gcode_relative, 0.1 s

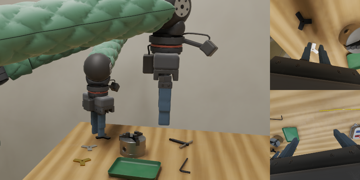R 748 -419 1090, 0 0 -100, 0 -100 0, 110. L 552 -32 899, 0 0 -100, 69 -72 0, 23. Camera 728 -1157 1303, -5 97 -23, 100 6 2

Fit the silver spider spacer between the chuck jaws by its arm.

T2 G91 G1 X-0.5 Y-0.4 Z-5.2
